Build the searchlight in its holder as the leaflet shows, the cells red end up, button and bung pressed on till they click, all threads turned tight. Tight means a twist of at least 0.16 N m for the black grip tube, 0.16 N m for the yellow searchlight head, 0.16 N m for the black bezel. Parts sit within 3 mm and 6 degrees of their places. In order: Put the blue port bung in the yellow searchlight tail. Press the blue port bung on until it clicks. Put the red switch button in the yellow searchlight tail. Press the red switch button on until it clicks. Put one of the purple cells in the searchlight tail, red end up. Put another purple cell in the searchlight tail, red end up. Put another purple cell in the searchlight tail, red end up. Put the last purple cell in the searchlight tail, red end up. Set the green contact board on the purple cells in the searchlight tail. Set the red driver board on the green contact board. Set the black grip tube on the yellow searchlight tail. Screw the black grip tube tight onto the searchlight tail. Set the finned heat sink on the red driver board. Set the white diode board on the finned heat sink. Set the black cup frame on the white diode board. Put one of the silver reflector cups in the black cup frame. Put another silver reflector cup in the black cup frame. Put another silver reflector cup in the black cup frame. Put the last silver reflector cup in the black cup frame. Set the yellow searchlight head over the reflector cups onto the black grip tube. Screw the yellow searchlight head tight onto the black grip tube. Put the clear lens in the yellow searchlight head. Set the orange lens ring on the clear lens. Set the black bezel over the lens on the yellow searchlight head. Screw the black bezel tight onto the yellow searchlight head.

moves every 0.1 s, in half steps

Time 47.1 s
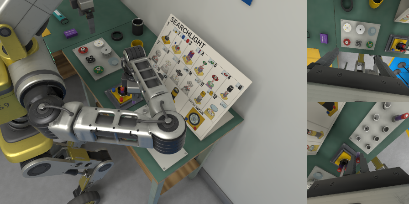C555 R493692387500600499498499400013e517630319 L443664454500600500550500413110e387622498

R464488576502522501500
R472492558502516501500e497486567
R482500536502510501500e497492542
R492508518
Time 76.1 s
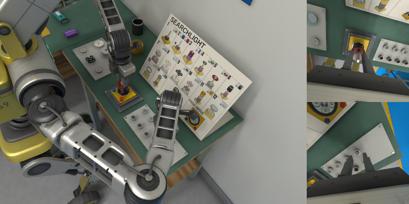C555 R523706353500600500523500403030e504636285 L482692402500600500559500420027e450627466

L511480509500500500540
L532488529500496500540e492492510
L549498552500494500534e489500517
L543504579500492500500e477506533
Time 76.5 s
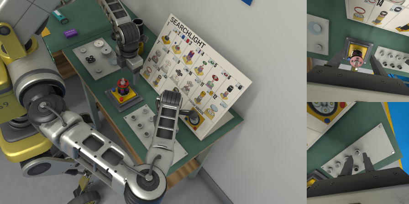C555 R523706353500600500523500403030e504636285 L488689408500600500561500421075e449625468

L527506595500492500500e461504549
L512504603500492500500
L504502603500492500500
L502504604500492500500
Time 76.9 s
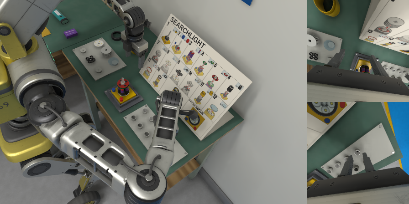C555 R523706353500600500523500403030e504637285 L492690433500600499567500425075e440627479

L501504606500492500500
L501504606501492498500
L502504604503492499500
L502504604502492501500
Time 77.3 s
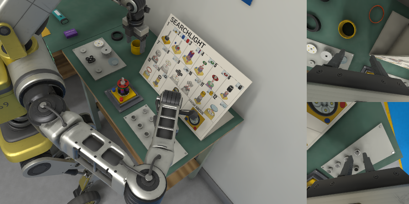C555 R523706353500600500523500403030e504637285 L492691456500600500571500430075e429629488

L502502604500492500500
L502504604500492500500
L502504604500492500500
L502504604502492501500e482498508
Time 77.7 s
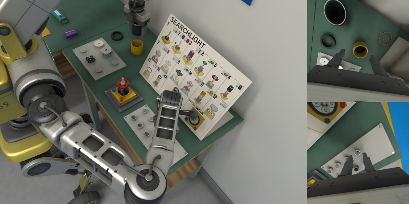C555 R523706353500600500523500403030e504637285 L492692479500600499575500434075e422631492

L503502602503492499500
L503502598501492498500
L501504590500494500500
L500502573500494500500
